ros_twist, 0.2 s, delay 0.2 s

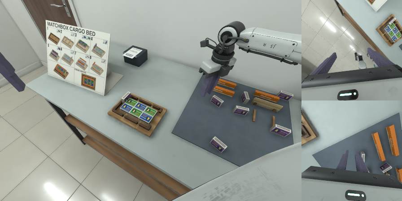R 464 -431 85, 1 0 -100, 8 -100 0, 27. L 492 239 307, 0 0 -100, 0 -100 0, 128. Base. Head -22 48. Camera 143 -30 528, 62 -25 -74, -37 -93 0

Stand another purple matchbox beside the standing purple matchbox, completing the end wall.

right_twist: {linear: {x: -0.041, y: -0.095, z: -0.057}, angular: {x: 0.04, y: 0.02, z: 0.23}}
right_gripper: {position: 0.027}
left_twist: {linear: {x: 0.000, y: 0.000, z: 0.000}, angular: {x: 0.00, y: 0.00, z: 0.00}}
left_gripper: {position: 0.128}
cmd_vel: {linear: {x: 0.000, y: 0.000}, angular: {z: 0.00}}
head: {pan: 0.00, tilt: 0.00}
